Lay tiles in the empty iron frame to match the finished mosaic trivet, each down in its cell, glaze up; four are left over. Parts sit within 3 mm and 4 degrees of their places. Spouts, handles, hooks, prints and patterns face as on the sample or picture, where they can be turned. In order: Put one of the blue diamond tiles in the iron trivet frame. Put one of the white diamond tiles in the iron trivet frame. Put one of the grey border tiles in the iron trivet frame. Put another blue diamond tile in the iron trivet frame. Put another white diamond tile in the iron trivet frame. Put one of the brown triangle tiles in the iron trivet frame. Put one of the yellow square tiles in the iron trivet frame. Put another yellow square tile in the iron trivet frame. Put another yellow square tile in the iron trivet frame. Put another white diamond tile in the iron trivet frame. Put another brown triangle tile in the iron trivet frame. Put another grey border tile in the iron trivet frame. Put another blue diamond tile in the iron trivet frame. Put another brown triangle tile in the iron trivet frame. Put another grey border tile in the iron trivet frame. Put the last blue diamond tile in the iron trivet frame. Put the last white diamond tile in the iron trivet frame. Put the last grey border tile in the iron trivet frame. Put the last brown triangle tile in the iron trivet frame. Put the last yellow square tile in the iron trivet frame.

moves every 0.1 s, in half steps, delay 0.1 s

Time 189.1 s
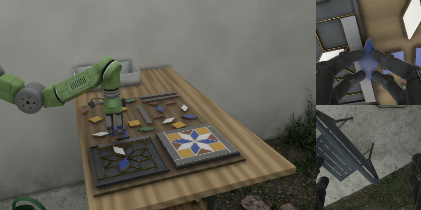C525 R381625360500600500534500594126t518426647i518574647m482574647r482426647e319589397 L454641501500600501493499600009t519512645i518486646m482489645r482513646e380601502

L498506398497514499500t499486494i500523489m500521490r500478489
L499508411498514501500t499485493i500524488m500523489r500476488
L498508433498512501500t499483491i500527485m500526486r500473485
L500504458499510498500t499485493i500523488m500522489r500477488
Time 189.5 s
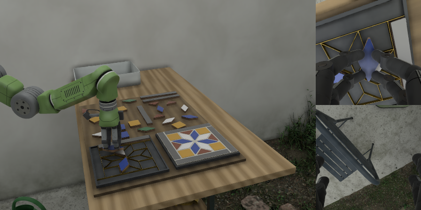C525 R381625360500600500534500594126t518426647i518574647m482574647r482426647e318589397 L454643480500600501503499600009t519512646i518487646m482489646r482513646e381602493

L497500480t499487494i500521490m500520490r500479490
hold
Lm500519490
Lr500480490
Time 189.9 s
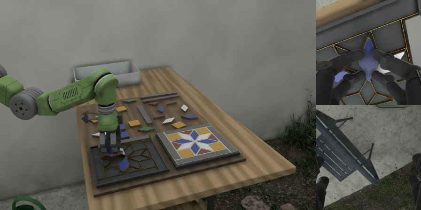C525 R381625360500600500534500594126t518426647i518574647m482574647r482426647e318589397 L454643476500600500506500600009t519512646i518487646m482489646r482513646e381602491

hold
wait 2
L499498503
hold
hold
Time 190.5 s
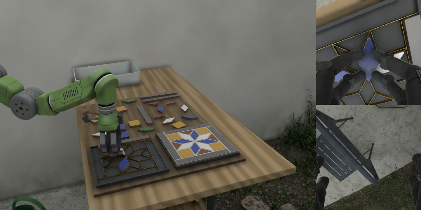C525 R381625360500600500534500594126t518426647i518574647m482574647r482426647e318589397 L454644476500600500506500600009t519512646i518487646m482489646r482513646e381602491

hold
L498510501500502500500
L498520501
L498520501500502500500
L498514501
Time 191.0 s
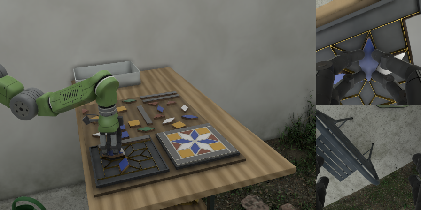C525 R381625360500600500534500594126t518426647i518574647m482574647r482426647e318589397 L454646476500600500507500600009t519512646i518487646m482489646r482513646e381603491

L497508499
hold
hold
hold
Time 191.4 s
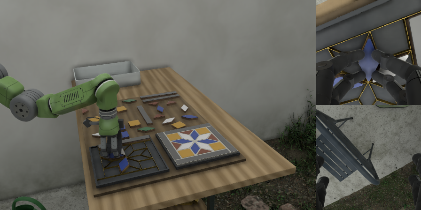C525 R381625360500600500534500594126t518426647i518574647m482574647r482426647e318589397 L454648476500600500508500600009t519512646i518487646m482489646r482513646e380604491

Lt499489495i500518492m500516492r500482492
Lt499497498i500508496m500507496r500492496
Lt499505500i500497499m500495500r500503499
Lt499508501i500493501m500491501r500507501
Lt500509501i500492501m500490502r500508501
Lt500505501m500494501r500506501
